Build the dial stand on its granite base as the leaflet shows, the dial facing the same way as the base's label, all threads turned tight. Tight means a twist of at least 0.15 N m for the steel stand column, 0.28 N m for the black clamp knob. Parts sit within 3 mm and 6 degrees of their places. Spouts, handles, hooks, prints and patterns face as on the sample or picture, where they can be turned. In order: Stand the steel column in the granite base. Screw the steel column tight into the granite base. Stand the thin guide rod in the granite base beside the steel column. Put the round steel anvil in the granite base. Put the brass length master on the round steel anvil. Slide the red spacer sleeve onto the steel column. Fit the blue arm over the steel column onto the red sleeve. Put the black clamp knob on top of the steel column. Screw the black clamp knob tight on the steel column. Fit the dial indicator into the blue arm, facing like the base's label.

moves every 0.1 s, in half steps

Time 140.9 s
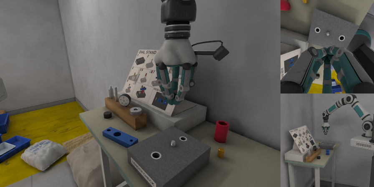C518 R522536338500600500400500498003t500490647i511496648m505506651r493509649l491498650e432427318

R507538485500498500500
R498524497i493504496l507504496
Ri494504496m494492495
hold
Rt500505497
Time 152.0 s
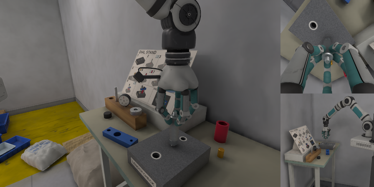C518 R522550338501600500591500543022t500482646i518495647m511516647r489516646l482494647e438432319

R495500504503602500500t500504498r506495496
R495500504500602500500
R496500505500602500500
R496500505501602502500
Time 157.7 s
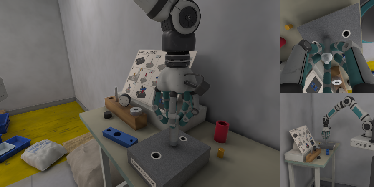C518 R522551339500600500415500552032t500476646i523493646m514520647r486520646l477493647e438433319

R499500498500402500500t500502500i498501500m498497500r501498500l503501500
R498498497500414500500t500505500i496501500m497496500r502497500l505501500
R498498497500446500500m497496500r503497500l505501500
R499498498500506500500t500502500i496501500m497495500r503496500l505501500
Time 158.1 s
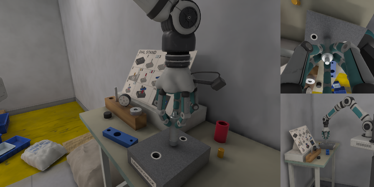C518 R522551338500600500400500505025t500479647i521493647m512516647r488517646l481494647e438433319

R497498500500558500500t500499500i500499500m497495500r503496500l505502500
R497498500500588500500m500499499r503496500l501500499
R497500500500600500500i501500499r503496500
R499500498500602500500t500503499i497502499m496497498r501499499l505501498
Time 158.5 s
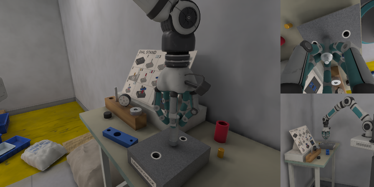C518 R522551339500600500425500566023t500477647i521492647m512515647r490514647l481494647e438433319

R498498497502602499500t500507497i492503497m493493497r503496497l510503496
R498498497502602499500t500508497i491503497m493491496r503494496l511503496
R498498497501602502500l511503495
R498498497501602502500r504494496
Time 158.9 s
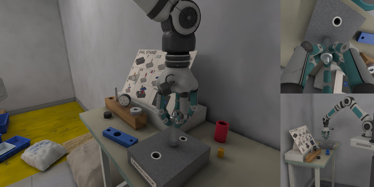C518 R522551339500600501483500599021t500478647i519493646m510514647r490514647l481494648e438433319

R496500498500602500500i494502497m496492495
R496500498500602500500m496491495
R495498496501602502500
R493498498501602502500
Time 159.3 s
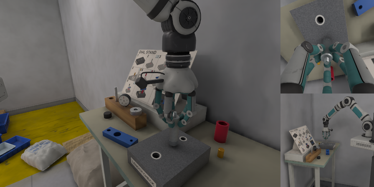C518 R523551338501600501565499576021t500479647i519494646m510514647r490515647l481495648e438433319

R494498499501602502500
R494498499501602502500
R494498499501602502500
R493498500501602502500
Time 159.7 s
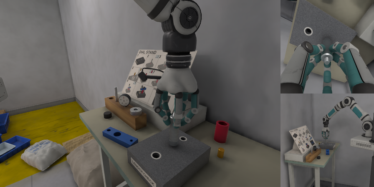C518 R523551338501600500598499519021t500479647i519494646m510515647r490515647l481496648e438433319

R493498500501602502500
R493498500501602502500
R494498502501602502500
R494498502501602502500
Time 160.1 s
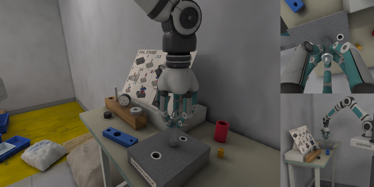C518 R523551338500600501578500437022t500480647i519495646m510515647r490515647l482496647e438433319

R494498502500602500500
R495498504500602500500
R495498504501602502500i493500497m494489494r503492496l510500495
R495498504501602502500
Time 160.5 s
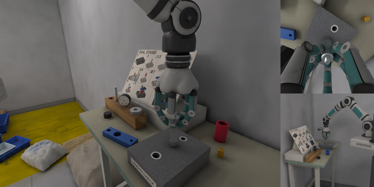C518 R522551338500600500511500401022t500480647i519494647m511515647r491515646l482496647e438433319

R495498504500602500500
R498498504500602500500
R498498504502602499500
R498498504502602499500t500504498m494491495r502493497l509500497
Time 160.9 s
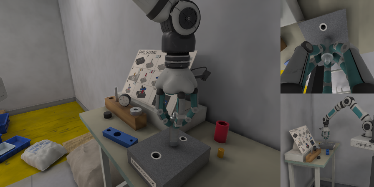C518 R522551338500600500438500422021t500479647i520494647m511514647r491515646l482496647e438433319

R498498504501592502500t500502499i497500499m497496498r501497499l504500499
R500498503501580502500t500501500i500501500m500501500r500501500l500501500
R500498503500552500500t500500499i501500500l499500500
R498498501502522499500t500499500m500501500r499501500
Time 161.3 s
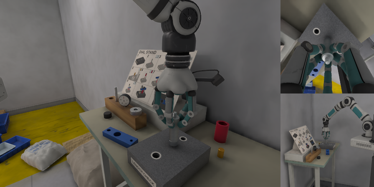C518 R522551338500600500408500460024t500479647i521493647m512516648r491516647l481496648e439433319

Ri501500500m500500499l499499500
Rt500498500i501499499m501501499r498501499l498499499
Rt500496499i503499499m502503499r497503499l496499499
Rt500498500i503499499r498503500
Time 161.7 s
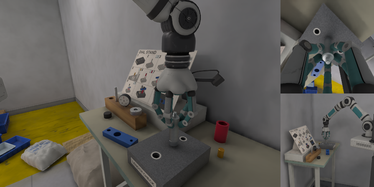C518 R522551339500600501408500461029t500476646i523493646m514518647r489518646l479495647e438433319

R499498498500498500500i502499500
R499498498500478500500i500500501m501502500r498502500l498498500
R499498498499448498500i499500500r498501500
R499498498499422498500
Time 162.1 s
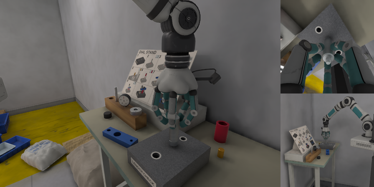C518 R522551339500600500417500444032t500476647i524492647m515520647r487520646l477494646e438433319

R499498498500406500500i499500500r499500501
R498498497500400500500m499500500
R498498497500398500500
R499498498500398500500
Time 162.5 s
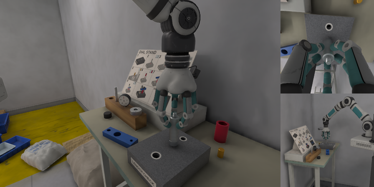C518 R522551338500600500486500401033t500476647i524492647m514520647r486520647l477493647e438433319

R499500498500398500500
R499500498500398500500
R499498498500398500500
R499498498500398500500
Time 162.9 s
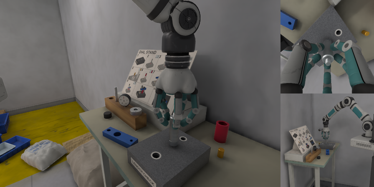C518 R522551339500600500559500420033t500476647i523492647m514520647r486520647l477493647e439433319

R499498498502398499500
R498498497502398499500
R498498497500398500500
R499498498500398500500
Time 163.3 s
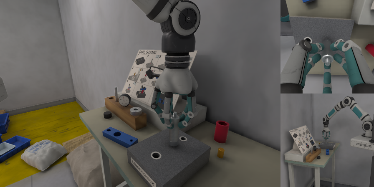C518 R522551338500600500599500484033t500476647i523492647m514520647r486520647l477493647e438433319

R499498498500398500500
R499498498500400500500
R499498498500398500500
R499498498499398498500
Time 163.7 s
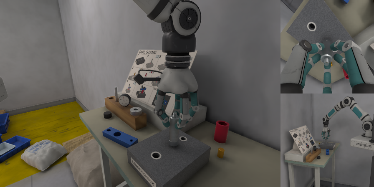C518 R522551339500600500581500558033t500476647i523492647m514520647r486520647l477493647e439433319

R499498498499398498500
R497498500500398500500
R497500500500398500500
R498500497500398500500
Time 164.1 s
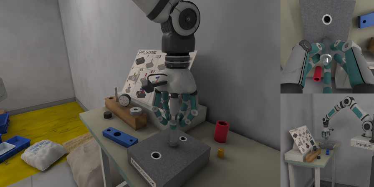C518 R522552339500600500517500598033t500476647i523492647m514520647r486520647l477493647e439433319

R498498497500398500500
R499498498500398500500
R499498498500398500500
R499498498502398499500
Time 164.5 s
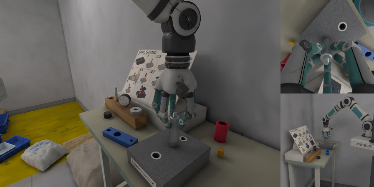C518 R522552339500600500443500582033t500476647i523492647m514520647r486520647l477493647e439433319

R499498498502398499500
R498498497500398500500
R498498497499402498500t500503500i498501500m499498500r501498500l502500500
R499498498499412498500t500506500i495502500m497495500r503495500l505501500
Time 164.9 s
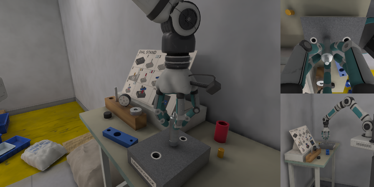C518 R522552338500600500402500521031t500477647i523493647m514519647r486519647l477493647e439433319

R499498498500436500500i495502500
R499498498500494500500t500501500i495502500m497495500r503495500l505501500
R497500500500550500500t500500499i499500500m497495500r504495500l505502500
R497500500502584499500i500499499m499499499r502497499l505502500
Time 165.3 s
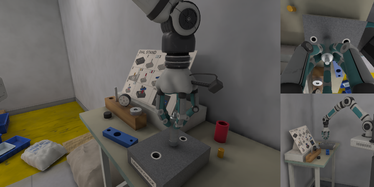C518 R522552339500600500404500529023t500478647i521493648m512515648r490514648l482494647e439433319

R497500500502598499500t500505498i494502497m497497498r502497498l503501498
R499500498501602502500t500509496i489504494m494494495r504494495l507502495
R498500497501602502500
R496498498500602500500t500508497i490504496
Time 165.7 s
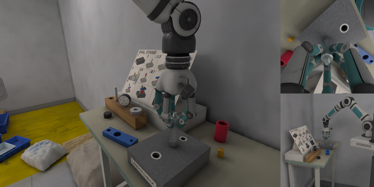C518 R523552338500600500452500587021t500480647i519494646m510515646r490514646l482494646e439433319

R496498498500602500500m496493496l508502496
R496498498501602502500
R496498498501602502500
R494498499500602500500
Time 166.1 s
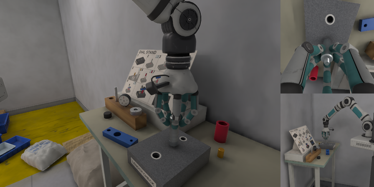C518 R523552338500600500527500596021t500480647i519495647m510515646r489514647l481494646e439433319

R494498499500602500500
R496498501501602502500i492501496m498492496r506493496
R496498501501602502500
R494498499501602502500
